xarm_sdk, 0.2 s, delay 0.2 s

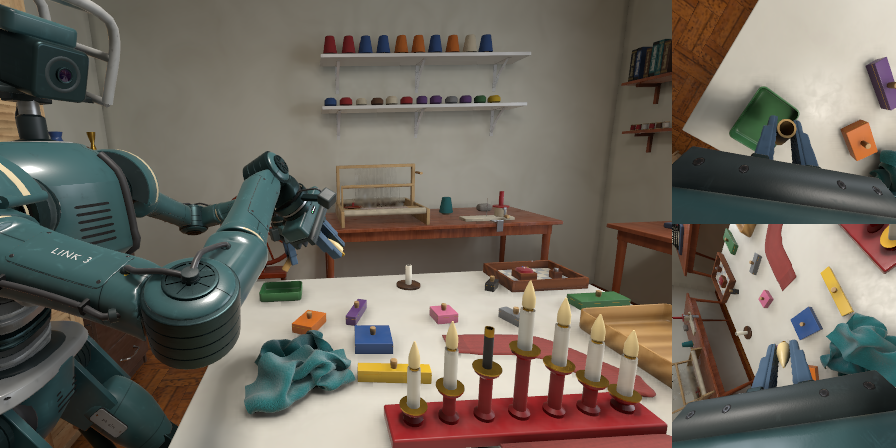R 529 -2 1019, 61 29 -74, -36 -73 -58, 17. L 453 383 883, 19 3 -98, 29 -96 3, 19. Base. Camera 419 -668 1206, 16 97 -20, 99 -17 -3
right.set_servo_cartesian([528.6, -2.2, 1019.3, -141.7, -19.6, -41.3])
right.set_gripper_position(131)
left.set_servo_cartesian([452.9, 383.3, 883.0, 178.2, -10.7, 17.4])
left.set_gripper_position(150)
base.move(0.0, 0.0, 0.0)

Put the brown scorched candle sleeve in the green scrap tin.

right.set_servo_cartesian([528.5, -2.1, 1019.4, -141.7, -19.6, -41.3])
right.set_gripper_position(109)
left.set_servo_cartesian([435.5, 383.2, 873.4, 178.0, 5.9, 19.2])
left.set_gripper_position(120)
